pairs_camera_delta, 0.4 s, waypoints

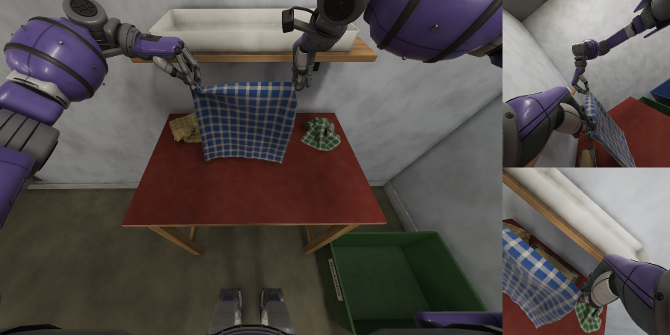R 124 -222 447, 5 58 81, -6 -81 58, 0, tips 14 42 124, 21 50 125, 3 47 125, -13 47 121. L -155 -222 447, 48 51 71, -88 28 39, 0, tips 14 -49 123, 26 -46 124, 4 -51 127, -13 -47 122. Base. Head 0 54. Camera 568, 0 -58 -81

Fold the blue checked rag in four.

R: position x=+0 y=+4 z=+4 rotation rx=+0.0 ry=+0.4 rz=-0.3 thumb thumb_x=+3 thumb_y=+21 thumb_z=-9 index index_x=-2 index_y=-15 index_z=-6 middle middle_x=+1 middle_y=-8 middle_z=-4 ring ring_x=+0 ring_y=+0 ring_z=+0 | L: position x=+0 y=+3 z=+4 thumb thumb_x=+4 thumb_y=-19 thumb_z=-8 index index_x=-6 index_y=+11 index_z=-4 middle middle_x=+1 middle_y=+11 middle_z=-6 ring ring_x=+0 ring_y=-1 ring_z=+0 | base forward=+0 left=+0 turn_left=+0.0 | head pan=-0.1 tilt=-0.1
